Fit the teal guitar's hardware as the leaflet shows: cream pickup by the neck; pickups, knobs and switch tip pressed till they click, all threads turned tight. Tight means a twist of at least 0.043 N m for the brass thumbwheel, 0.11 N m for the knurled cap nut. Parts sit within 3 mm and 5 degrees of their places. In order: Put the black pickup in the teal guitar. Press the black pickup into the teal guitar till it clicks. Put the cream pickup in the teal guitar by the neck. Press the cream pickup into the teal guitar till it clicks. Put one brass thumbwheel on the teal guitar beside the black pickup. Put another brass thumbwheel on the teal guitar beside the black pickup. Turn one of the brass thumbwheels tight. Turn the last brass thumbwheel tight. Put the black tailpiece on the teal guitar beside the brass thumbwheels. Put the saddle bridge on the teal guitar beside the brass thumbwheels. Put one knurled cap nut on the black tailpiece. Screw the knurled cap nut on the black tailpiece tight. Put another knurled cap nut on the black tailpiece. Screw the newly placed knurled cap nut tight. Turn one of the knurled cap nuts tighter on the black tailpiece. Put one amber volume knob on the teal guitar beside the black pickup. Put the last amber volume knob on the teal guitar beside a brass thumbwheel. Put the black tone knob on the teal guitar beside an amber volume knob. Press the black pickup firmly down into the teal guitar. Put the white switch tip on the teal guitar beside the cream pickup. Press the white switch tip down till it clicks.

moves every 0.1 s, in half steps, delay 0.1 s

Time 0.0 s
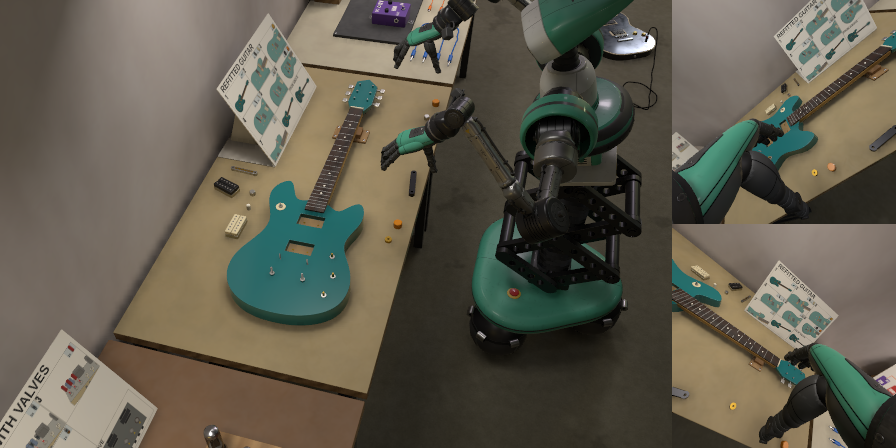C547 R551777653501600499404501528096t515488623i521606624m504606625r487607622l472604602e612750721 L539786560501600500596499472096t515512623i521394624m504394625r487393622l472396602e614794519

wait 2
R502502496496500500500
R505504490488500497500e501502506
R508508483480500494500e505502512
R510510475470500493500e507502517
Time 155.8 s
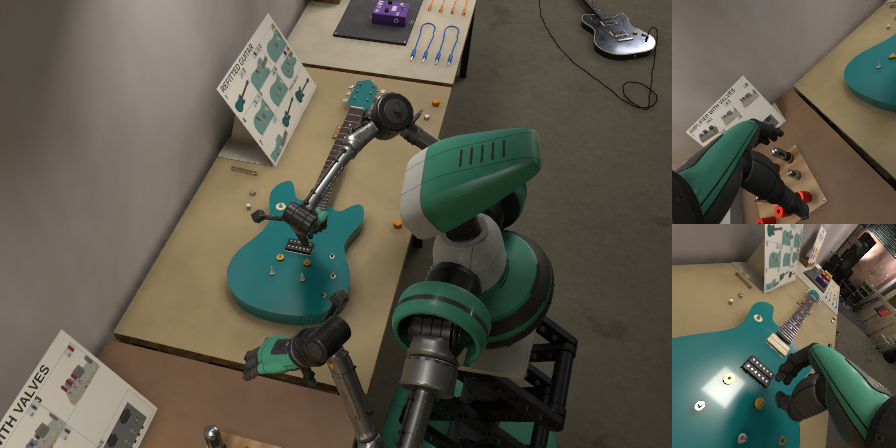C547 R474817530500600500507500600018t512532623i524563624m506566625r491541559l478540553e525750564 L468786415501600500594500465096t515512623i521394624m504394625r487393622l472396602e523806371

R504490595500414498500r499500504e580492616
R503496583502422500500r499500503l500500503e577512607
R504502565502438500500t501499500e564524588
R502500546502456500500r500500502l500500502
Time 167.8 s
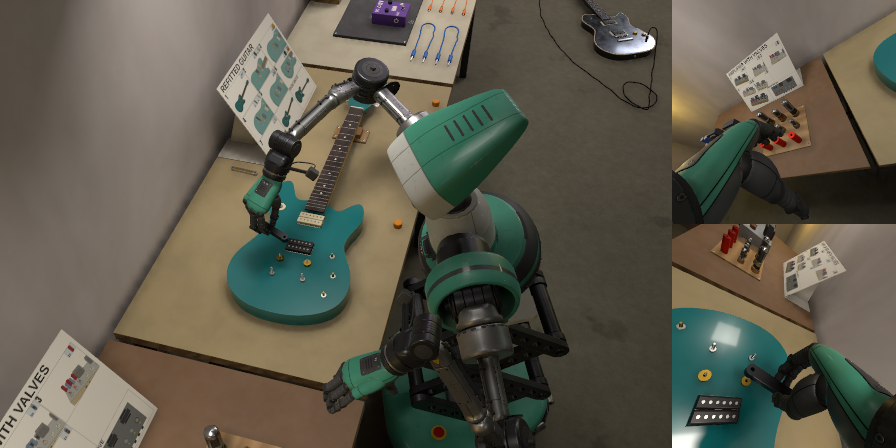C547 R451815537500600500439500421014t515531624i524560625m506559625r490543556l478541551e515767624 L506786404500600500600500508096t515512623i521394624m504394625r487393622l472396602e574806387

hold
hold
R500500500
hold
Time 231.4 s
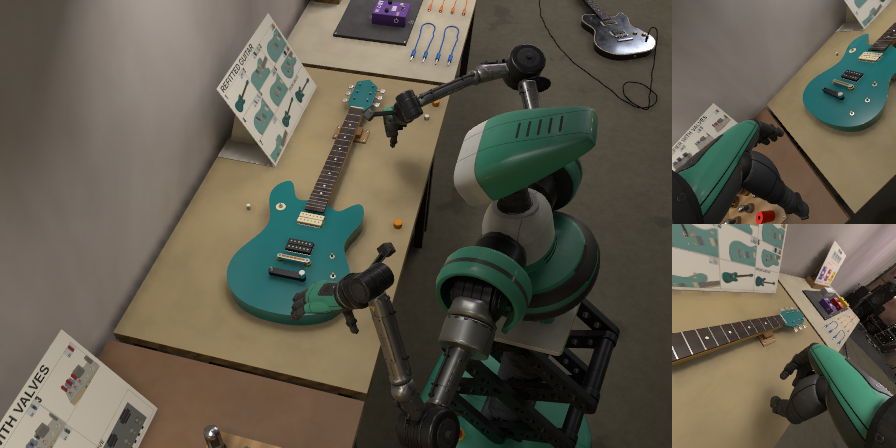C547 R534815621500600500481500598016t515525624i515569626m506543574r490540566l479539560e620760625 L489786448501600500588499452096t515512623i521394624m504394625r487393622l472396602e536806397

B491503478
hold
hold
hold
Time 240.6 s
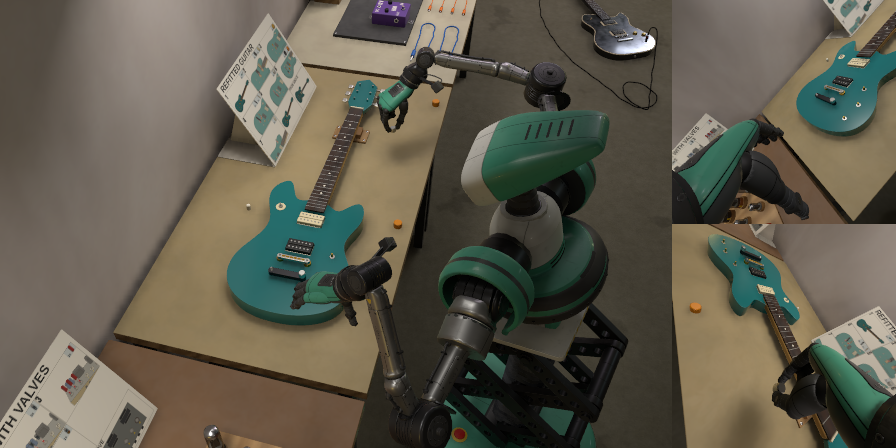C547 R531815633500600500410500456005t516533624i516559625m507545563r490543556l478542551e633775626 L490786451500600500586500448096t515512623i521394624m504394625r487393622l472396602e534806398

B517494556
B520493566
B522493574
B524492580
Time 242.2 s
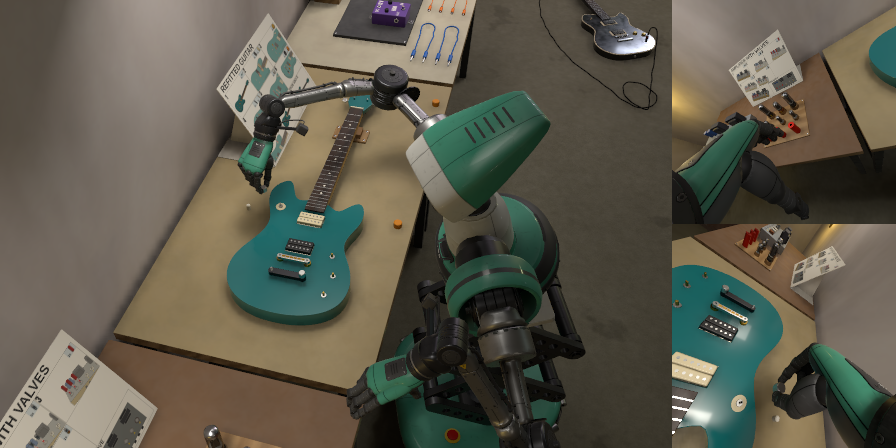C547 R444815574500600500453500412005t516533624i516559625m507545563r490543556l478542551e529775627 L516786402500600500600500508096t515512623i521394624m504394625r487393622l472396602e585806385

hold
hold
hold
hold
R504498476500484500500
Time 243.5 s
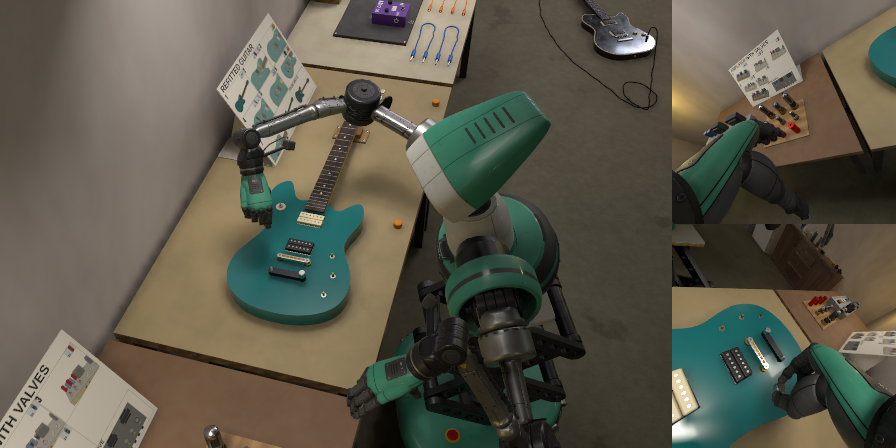C547 R449815535500600500536500407005t516533624i516559625m507545563r490543556l478542551e504773598 L516786402501600500600499508096t515512623i521394624m504394625r487393622l472396602e584806385

R517516399500436500500e458508388
R511526439498460500500
R504528472498482500500
R500524496500496500500
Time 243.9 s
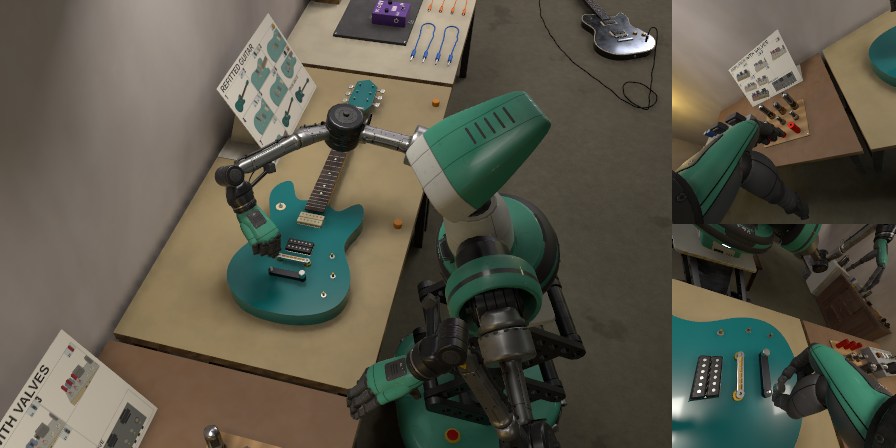C547 R452819518500600500568500427005t516533624i516559625m507545563r490543556l478542551e497776583 L516786402500600500600499508096t515512623i521394624m504394625r487393622l472396602e584806385

R500512500
R500504502
hold
hold
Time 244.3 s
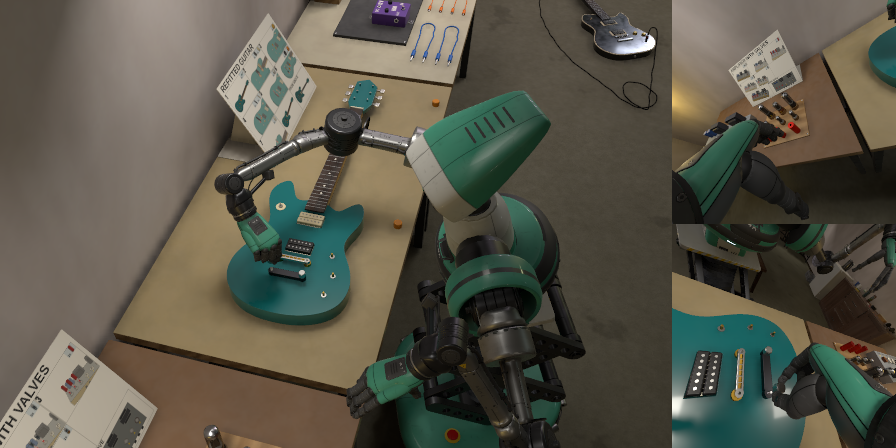C547 R452821517500600500569500428005t516533624i516559625m507545563r490543556l478542551e497776582 L516786402500600500600499508096t515512623i521394624m504394625r487393622l472396602e584806385

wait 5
R500504498
R498510498
R498516498
R500516498
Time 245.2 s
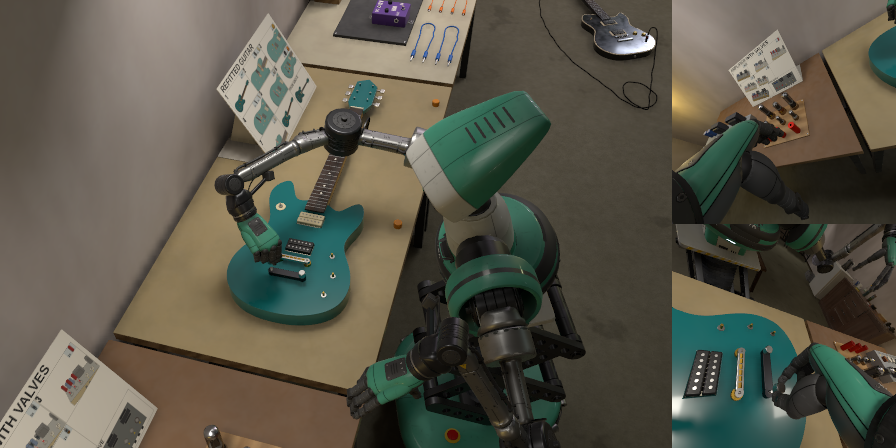C547 R452823517500600500569500427005t516533624i516559625m507545563r490543556l478542551e497777582 L516786402500600500600499508096t515512623i521394624m504394625r487393622l472396602e584806385

R500514498
R500510500
R500506500
hold
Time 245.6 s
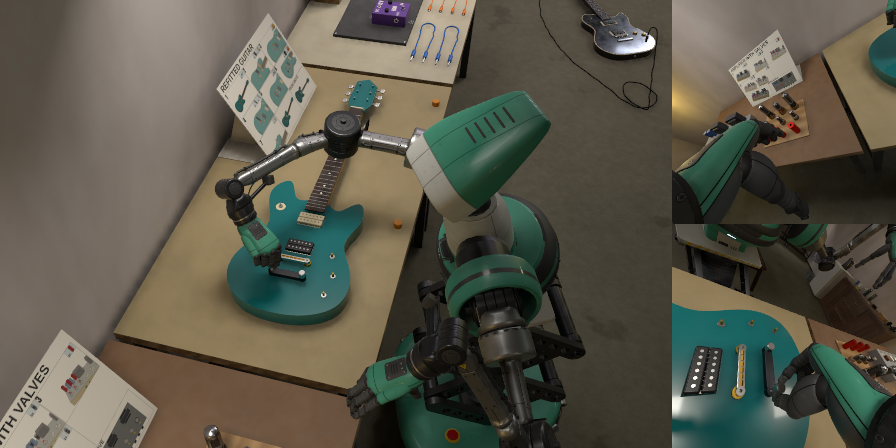C547 R452826517500600500569500427005t516533624i516559625m507545563r490543556l478542551e497778582 L516786402500600500600499508096t515512623i521394624m504394625r487393622l472396602e584806385

hold
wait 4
R502502502
R502504502
R502506502
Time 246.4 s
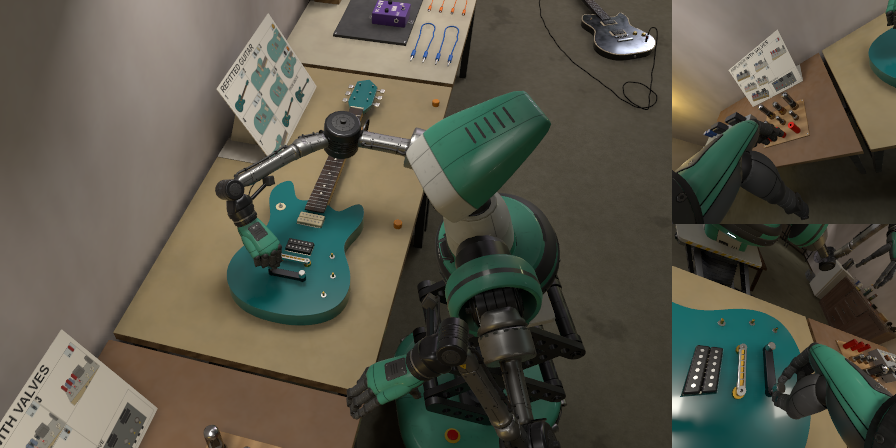C547 R452826517500600500569500427005t516533624i516559625m507545563r490543556l478542551e497779582 L516786402500600500600499508096t515512623i521394624m504394625r487393622l472396602e584806385

R500506500
R500504502
hold
R502500502
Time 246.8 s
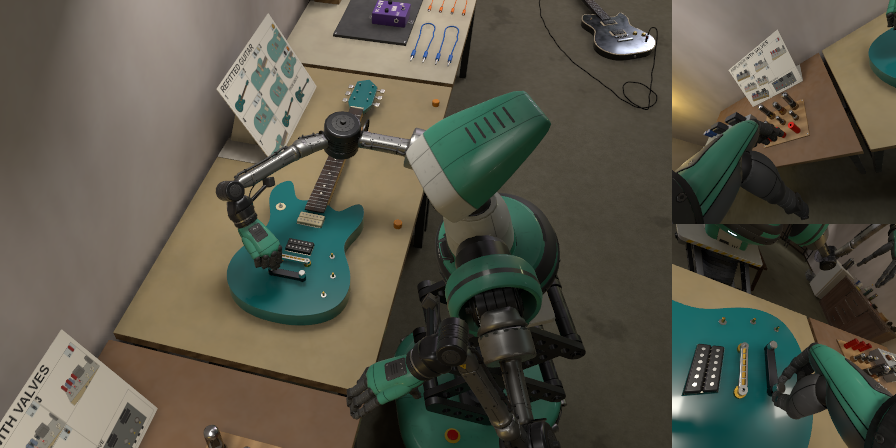C547 R452827517500600500569500427005t516533624i516559625m507545563r490543556l478542551e497779583 L516786402500600500600499508096t515512623i521394624m504394625r487393622l472396602e584806385

R504500498
hold
R500500496
hold
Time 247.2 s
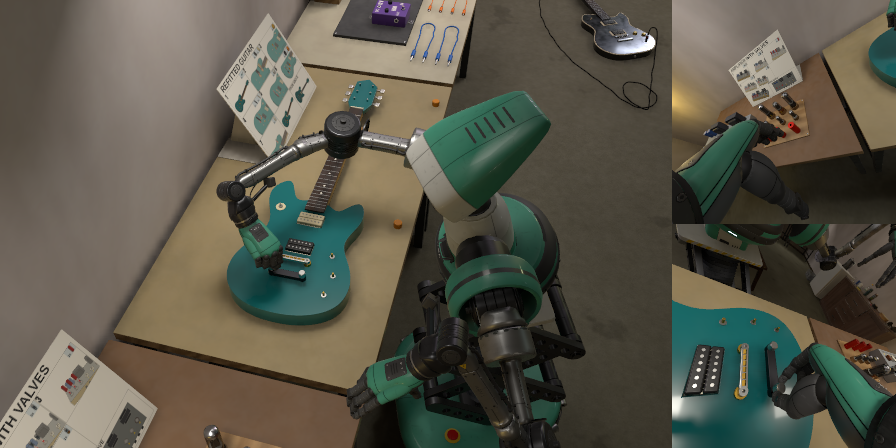C547 R452827517500600500569500427005t516533624i516559625m507545563r490543556l478542551e497779583 L516786402500600500600499508096t515512623i521394624m504394625r487393622l472396602e584806385

R498500498
hold
R498500502
hold
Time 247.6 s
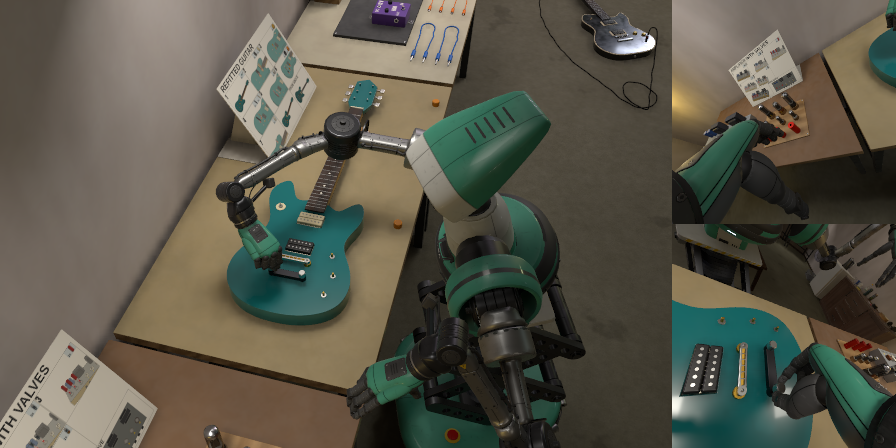C547 R452827517500600500569500427005t516533624i516559625m507545563r490543556l478542551e497779582 L516786402500600500600499508096t515512623i521394624m504394625r487393622l472396602e584806385

R500500504
hold
R502500502
R502502500
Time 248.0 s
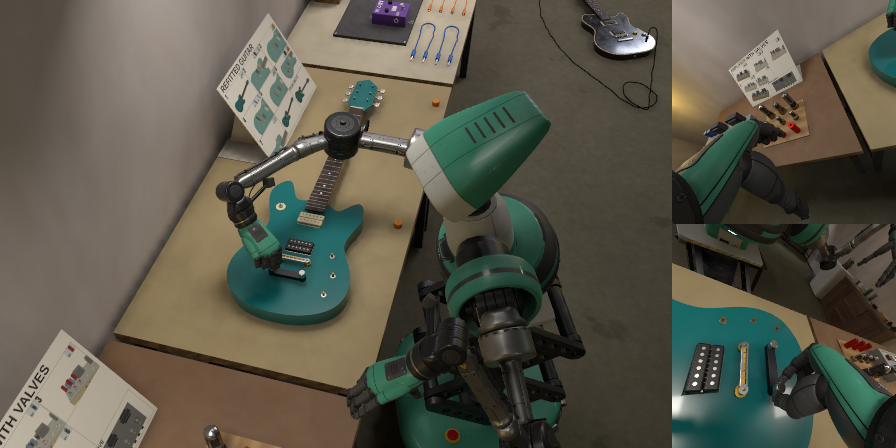C547 R452828517500600500569500427005t516533624i516559625m507545563r490543556l478542551e497780582 L516786402500600500600499508096t515512623i521394624m504394625r487393622l472396602e584806385

hold
hold
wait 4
R500502500
R500504500
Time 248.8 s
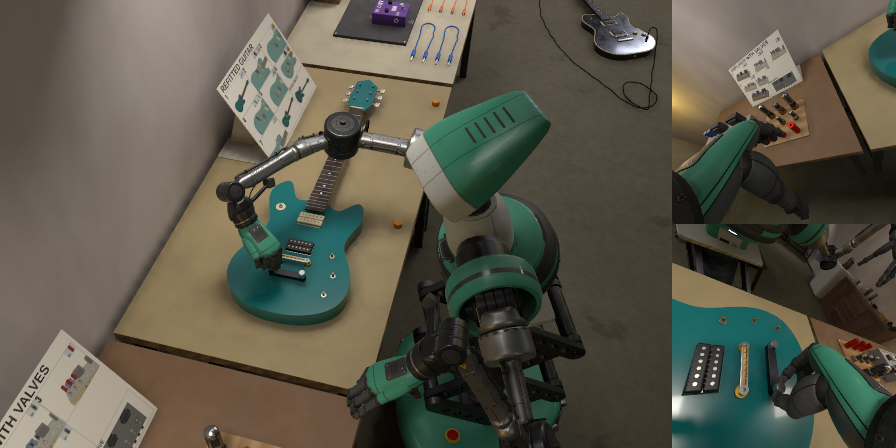C547 R452828517500600500569500427005t516533624i516559625m507545563r490543556l478542551e497780583 L516786402500600500600499508096t515512623i521394624m504394625r487393622l472396602e584806385

hold
R500502500
hold
R502500500
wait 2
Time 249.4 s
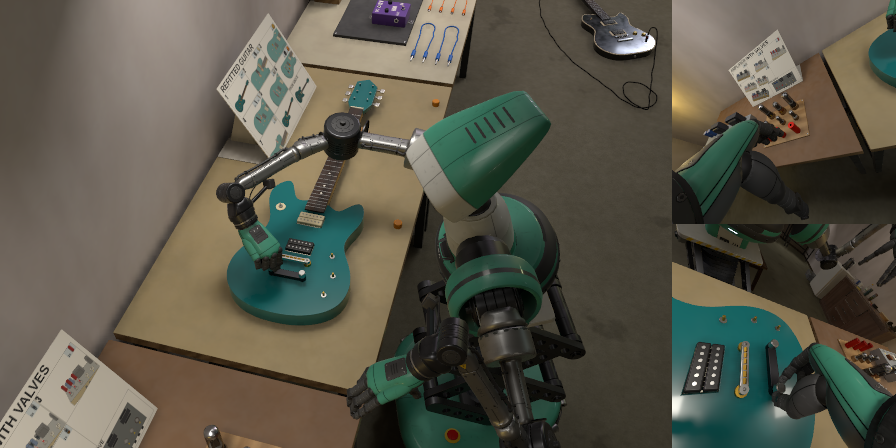C547 R452829517500600500569500427005t516532625i516559625m507545563r490543556l478542551e497780583 L516786402500600500600499508096t515512623i521394624m504394625r487393622l472396602e584806385

R500500500500544502500t502514496i502489497e516484548
R500500500500590502500t502515495
R500498504500616502500
R500500502498616502500i501488496e548464591
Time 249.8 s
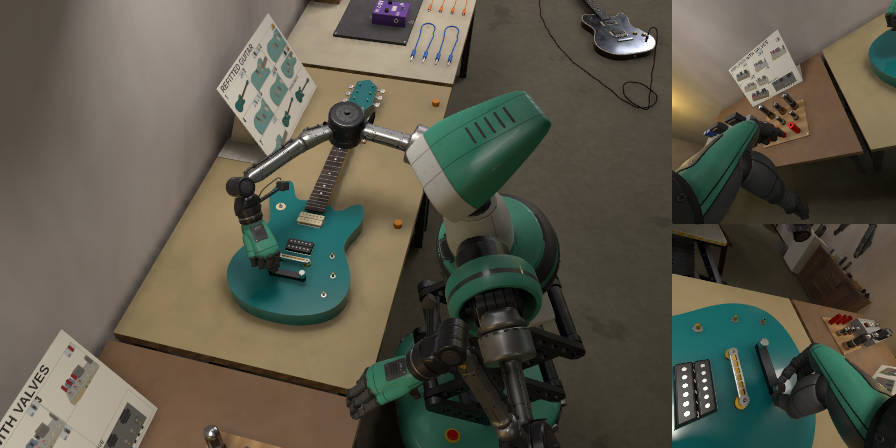C547 R452829517500600501527501404004t515533624i517559626m507545563r490543556l478542551e502777596 L516786402500600500600499508096t515512623i521394624m504394625r487393622l472396602e585806385

R498500500498610504500
R498498500498604504500e543430540 Le498502500
R498496502498594504500e537418513
R500496502498586504500
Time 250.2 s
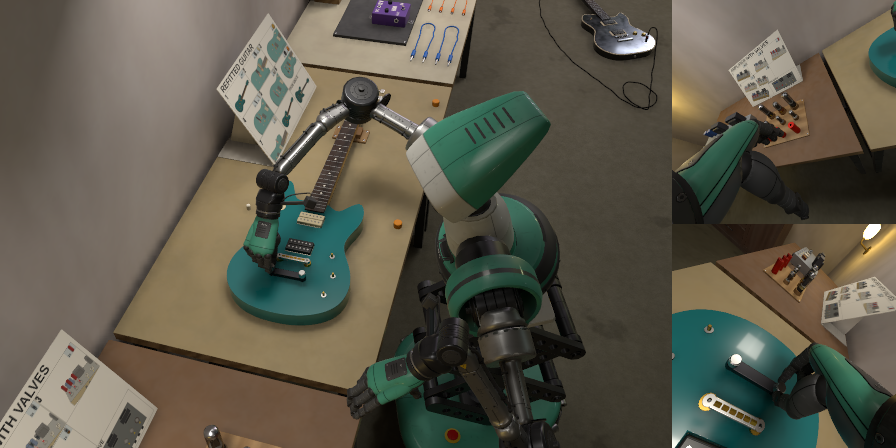C547 R452829517500600500457500410004t516533624i516559626m507545563r490543556l478542551e510764604 L516786402500600500600500508096t515512623i521394624m504394625r487393622l472396602e584806385

R500496502498582502500e527408468
R498496502498582502500e518426459
R498496502500582502500e503462466
R498496500500584502500e486502479
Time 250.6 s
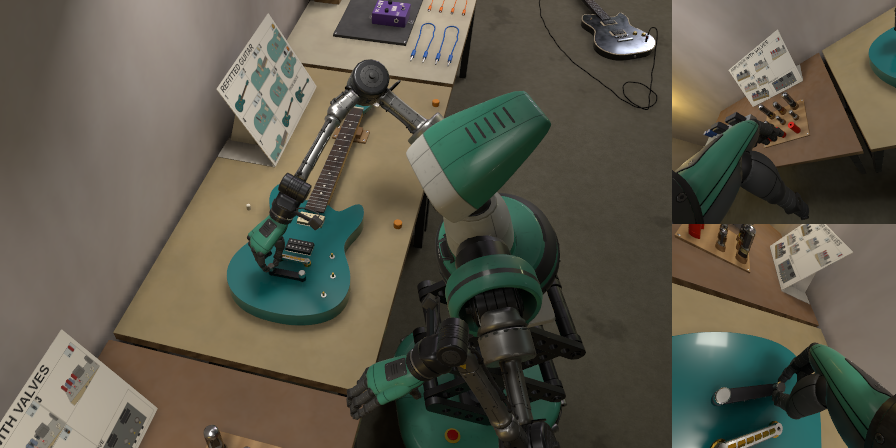C547 R452829517500600500416500446004t516533624i516559626m507545563r490543556l478542551e513751598 L516786402501600500600499508096t515512623i521394624m504394625r487393622l472396602e584806385

R498496500500594502500e475510466
R498494500498606502500
R498494500498614502500e476480411
R498494498500616502500
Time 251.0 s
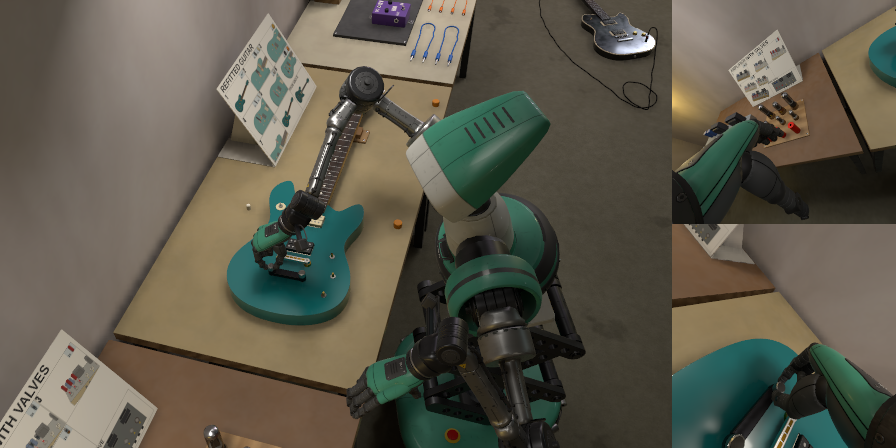C547 R452829517500600499401500513004t516533624i516559626m507545563r490543556l478542551e508751588 L516786402501600500600499508096t515512623i521394624m504394625r487393622l472396602e584806385

R500494500500618502500e478492390
R500494500500618502500e473520403
R502494500500618500500
R502498500498614500500
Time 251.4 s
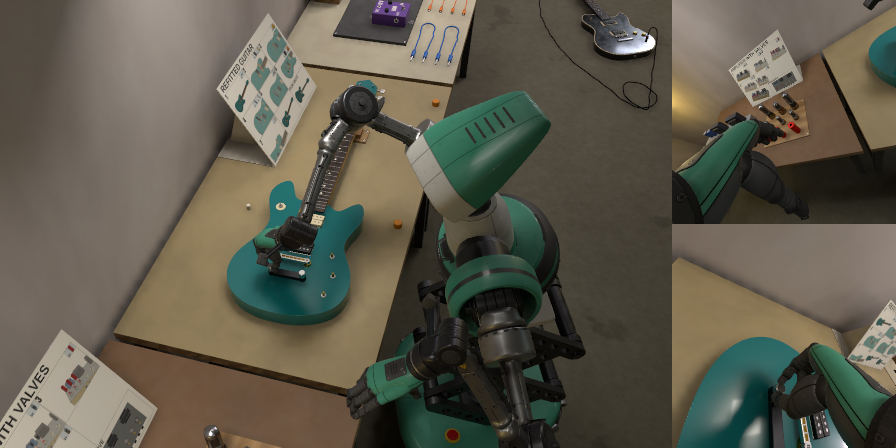C547 R452829517499600500433500575004t516533624i516559626m507545563r490543556l478542551e505751573 L516786402500600500600499508096t515512623i521394624m504394625r487393622l472396602e584806385

R504498498500580500500
R504496498500538500500
hold
hold
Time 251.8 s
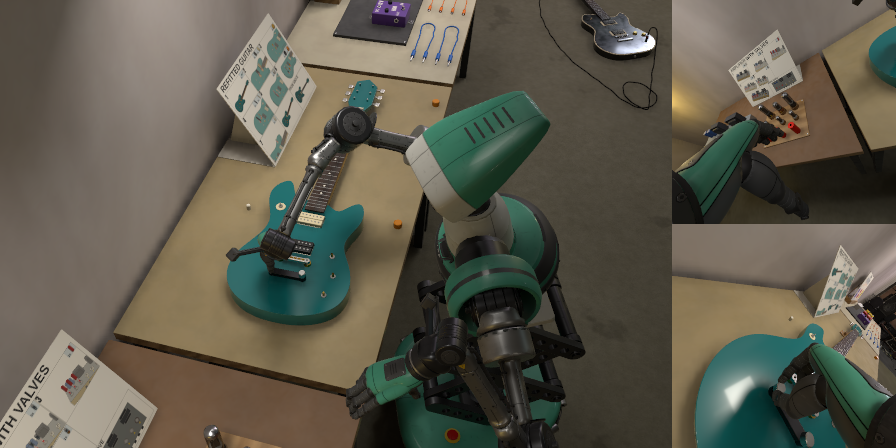C547 R452829517500600500475500597004t516534624i516560626m507545563r490543556l478542551e501758562 L516786402501600500600499508096t515512623i521394624m504394625r487393622l472396602e584806385

hold
R502498500500496500500t501508498i501492497
R502498500500494500500t500501500i500499500
R502496500500492498500t500499500i500501500
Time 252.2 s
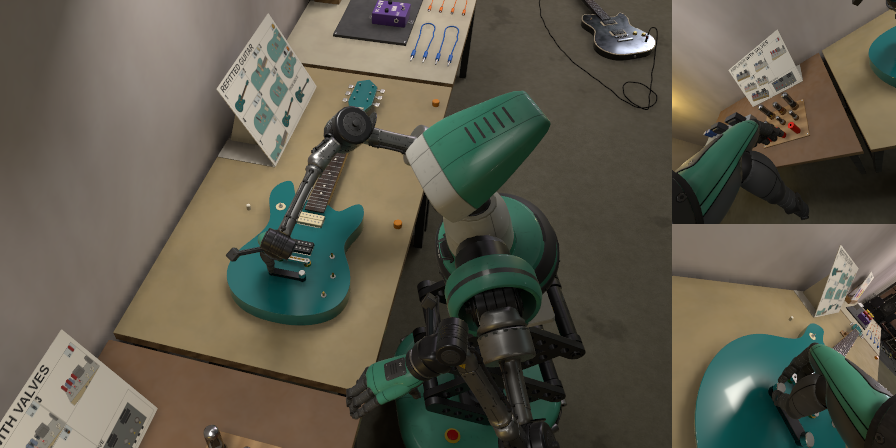C547 R452829517499600500473500596004t516534624i516560626m507545563r490543556l478542551e501758562 L516786402501600500600499508096t515512623i521394624m504394625r487393622l472396602e584806385

R502498500500484498500t500499500i500501500
R500502500500444498500t500498500i500501500
R500504502500402500500t500497500i500502500e507490583
R500502502500378500500t499495500i499505499m500499503r500498502l500498502
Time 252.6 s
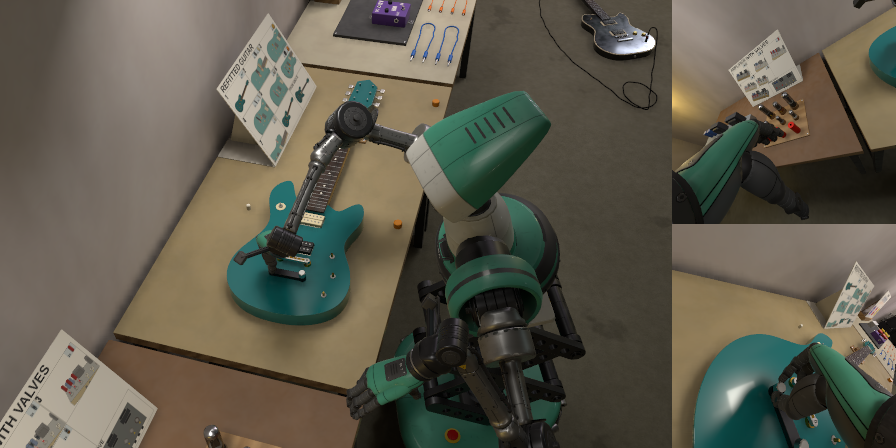C547 R452829517501600500449500586008t516531624i516563626m507545563r490543556l478542551e501756565 L516786402501600501600499508096t515512623i521394624m504394625r487393622l472396602e584806385

R500502502500374498500m500500504r500499504l500499503
R500500500500372498500t499498500i499502499m500498506r500497505l500499504e528502615
R502500500500372498500m500499507r500499506l501498504
R502500500500378500500m500500504l501498504e531526601
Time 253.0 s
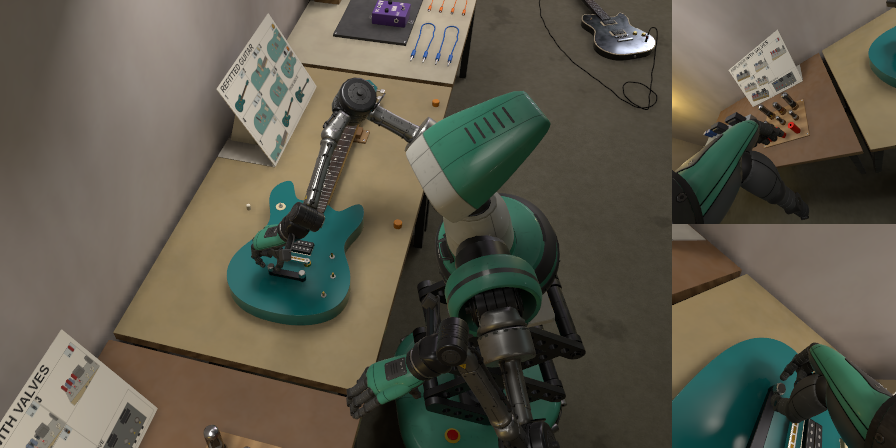C547 R452829517501600500400501506013t515527624i515567625m507543569r490540561l478540555e507757592 L516786402500600501600500508096t515512623i521394624m504394625r487393622l472396602e584806385

R502504502500386500500m500501504r500501503l501499504
R500504502500396498500r500500502l500500502
R500502502498406498500r500500502l500500502
R500500502498410498500m499500502
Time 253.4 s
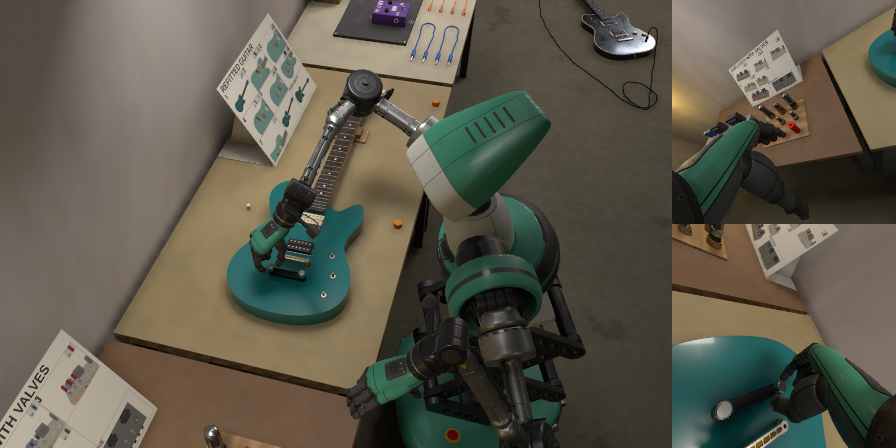C547 R452829517500600501422501438013t515527624i515567625m507543573r490540565l478539559e510764605 L516786402500600500600499508096t515512623i521394624m504394625r487393622l472396602e584806385

R500500500498410498500r500500501e492564519
R500502498498406498500m500500501e480590504
R500504498498404496500e469606483
R500504502500392496500
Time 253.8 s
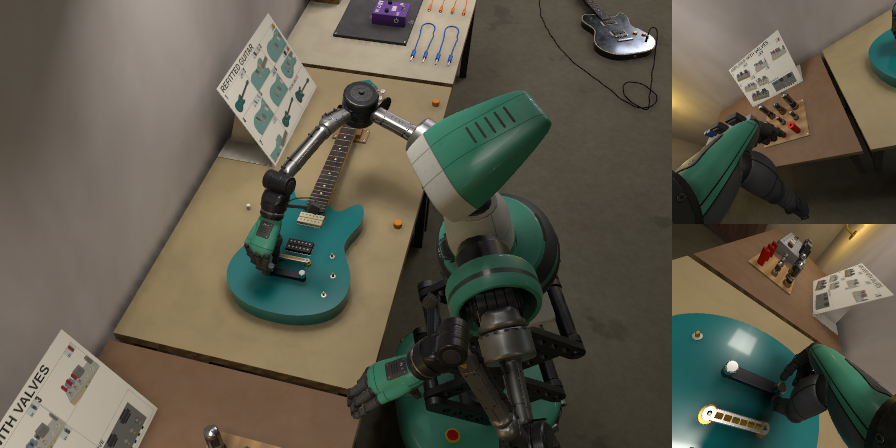C547 R452829517499600501467500406013t515527624i515567625m506543574r490540566l478539560e509774607 L516786402500600500600500508096t515512623i521394624m504394625r487393622l472396602e584806385

R500502500500380496500t500503500i500498500
R502500498498372496500t500505500i500496500
R502500496498378496500
R502498498500418498500t500504500i501496500
